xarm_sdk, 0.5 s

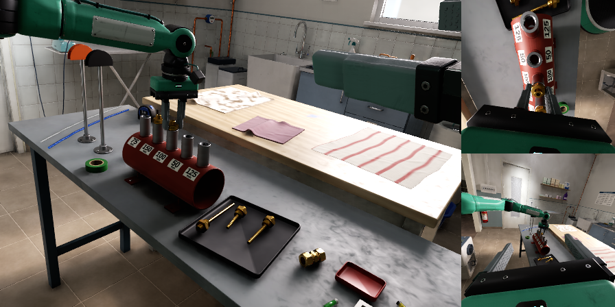R 480 -51 1282, 15 99 -7, 94 -12 33, 110. L 659 579 990, -1 1 -100, -100 10 1, 28. Camera 247 -173 1291, 58 71 -40, 80 -60 11
right.set_servo_cartesian([480.4, -51.1, 1281.9, 102.4, -70.3, 159.7])
right.set_gripper_position(850)
left.set_servo_cartesian([659.5, 579.0, 989.9, 179.7, 0.3, -95.7])
left.set_gripper_position(219)

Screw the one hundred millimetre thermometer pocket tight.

right.set_servo_cartesian([480.0, -51.3, 1282.0, 102.1, -70.3, 160.0])
left.set_servo_cartesian([660.1, 578.5, 990.5, 179.9, 0.3, -56.4])
left.set_gripper_position(304)
